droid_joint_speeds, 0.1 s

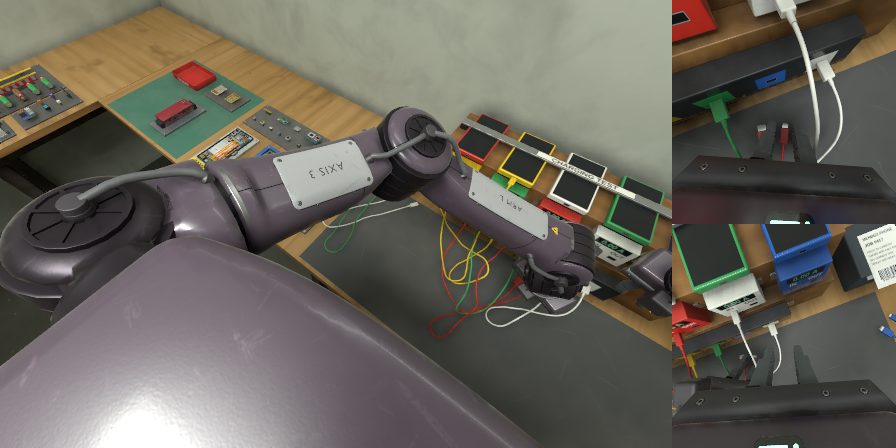R joints 99 52 -107 101 -69 -16 154, 561 -269 980, 35 -9 -93, -28 -96 -1, 26. L joints 80 -13 -116 58 -43 -18 133, 560 -176 845, 45 -23 -86, -46 -89 0, 22. Torso joints 776. Base. Camera 110 40 1472, 40 33 -85, 63 -78 0

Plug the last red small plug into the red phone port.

[0.00, 0.00, 0.00, 0.00, 0.00, 0.00, 0.00, 0.77, -0.09, -0.04, -0.03, -0.09, 0.06, -0.01, -0.05, 0.80, 0.000, 0.000, 0.000, 0.00]
